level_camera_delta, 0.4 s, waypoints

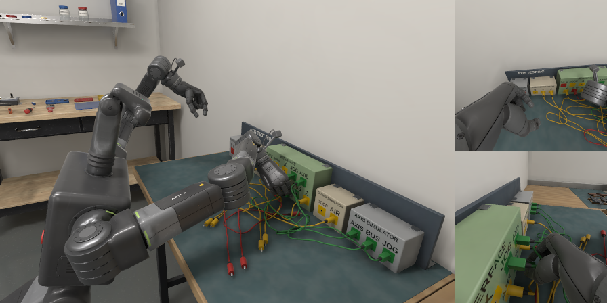R 223 484 892, 52 84 17, 30 1 -95, 4, tips 12 32 125, 16 56 127, 7 45 63, -10 43 56, -22 41 51. L -99 259 1102, 34 88 -33, -69 -1 -72, 14, tips 15 -26 125, 15 -67 125, 6 -43 74, -10 -40 66, -21 -39 60. Base. Camera 531, 1 35 94, 100 -2 0

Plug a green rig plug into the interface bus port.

R506500503500500500496t504513496i502487496m500500500r500500500l501500500 L500500500t500500500i500499500m500500500l500500499 B500500500
